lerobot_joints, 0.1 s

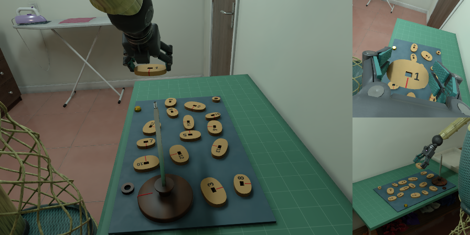R joints 109 40 49 121 -70 -14 -26, 626 11 277, 9 71 -70, 99 -13 -1, 91. Torso joints 818. Camera 653 -638 498, 5 84 -54, 99 -9 -5
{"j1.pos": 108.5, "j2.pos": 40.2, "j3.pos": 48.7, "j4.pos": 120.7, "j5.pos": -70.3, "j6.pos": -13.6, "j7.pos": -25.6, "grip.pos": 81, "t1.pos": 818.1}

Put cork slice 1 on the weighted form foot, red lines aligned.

{"j1.pos": 117.1, "j2.pos": 35.4, "j3.pos": 38.4, "j4.pos": 122.7, "j5.pos": -74.8, "j6.pos": -4.7, "j7.pos": -13.8, "grip.pos": 77, "t1.pos": 818.3}
